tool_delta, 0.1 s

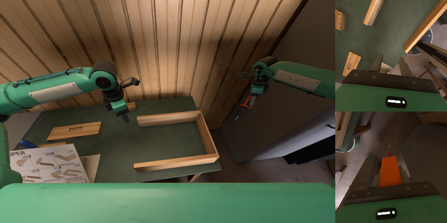R 496 474 473, 21 97 -13, 53 0 85, 42. L -194 404 308, -1 100 0, 52 0 -86, 48. Base. Head 0 50. Camera 1571, 0 77 64, 100 0 0

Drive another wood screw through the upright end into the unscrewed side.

R500500499500500500490 L499500500500500500500 B487473461
